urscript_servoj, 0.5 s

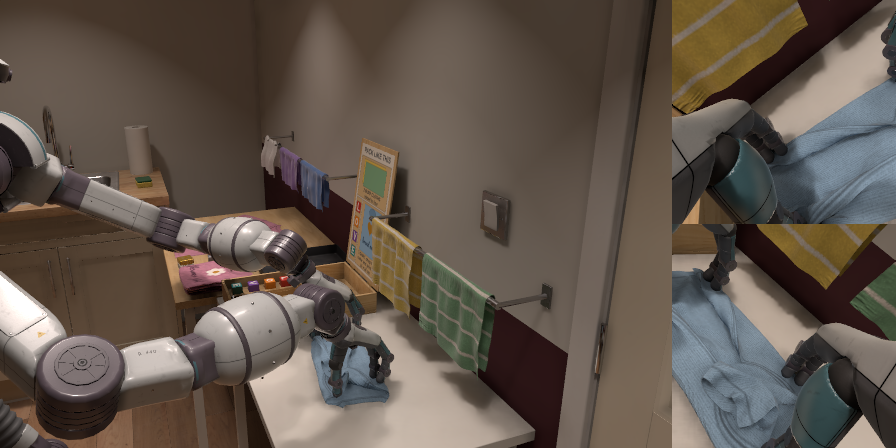R joints 80 35 -64 78 56 -54 11, 873 -147 825, -1 0 -100, 88 47 -1, 86, tips 21 5 153, 30 111 155, 6 111 154. L joints 75 27 -60 86 25 -75 55, 853 84 826, 0 1 -100, -100 -10 0, 80, tips 21 -8 153, 30 -108 155, 6 -108 154. Torso joints 476. Base. Camera 693 -1215 1543, 12 94 -31, 99 -13 -1
servoj([1.3951, 0.6131, -1.1131, 1.3697, 0.9773, -0.9380, 0.2007]) # right
rq_move(72) # right
set_thumb([0.021, 0.005, 0.153]) # right
set_index([0.030, 0.111, 0.155]) # right
set_middle([0.006, 0.111, 0.154]) # right
servoj([1.3058, 0.4640, -1.0392, 1.4949, 0.4357, -1.3076, 0.9660]) # left
rq_move(84) # left
set_thumb([0.021, -0.008, 0.153]) # left
set_index([0.030, -0.108, 0.155]) # left
set_middle([0.006, -0.108, 0.154]) # left
set_torso([0.476])
set_base([0.000, 0.000, 0.0000])

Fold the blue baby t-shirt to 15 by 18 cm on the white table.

servoj([1.3922, 0.6121, -1.1133, 1.3656, 0.9772, -0.9350, 0.1979]) # right
rq_move(71) # right
servoj([1.3045, 0.4612, -1.0397, 1.4862, 0.4341, -1.3014, 0.9641]) # left
rq_move(82) # left
set_thumb([0.021, -0.007, 0.152]) # left
set_index([0.030, -0.109, 0.154]) # left
set_middle([0.006, -0.109, 0.154]) # left
set_base([0.000, 0.000, 0.0002])
